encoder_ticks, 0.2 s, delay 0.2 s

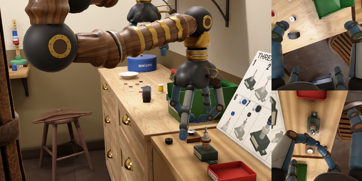R joints -12 -13 15 111 3 -99 -118, 443 -283 103, 0 0 -100, -44 90 0, 12, tips 0 -16 163, 117 0 177, 0 16 163, -122 0 174. L joints -73 41 88 107 -43 -104 63, 586 131 259, 0 0 -100, 0 -100 0, 195, tips 0 110 179, 110 0 179, 0 -110 179, -110 0 179. Torso joints 631. Camera -255 -940 444, 57 78 -25, 80 -60 -4
1913,1906,2216,3312,2082,924,701,12,0,-16,163,117,0,177,0,16,163,-122,0,174,1221,2517,3050,3264,1561,867,2762,195,0,110,179,110,0,179,0,-110,179,-110,0,179,631

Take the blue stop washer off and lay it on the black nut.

1871,1897,2129,3271,2065,975,824,0,0,-12,160,116,0,177,-1,10,159,-118,0,176,1221,2517,3050,3264,1561,868,2762,195,0,110,179,110,0,179,0,-110,179,-110,0,179,631
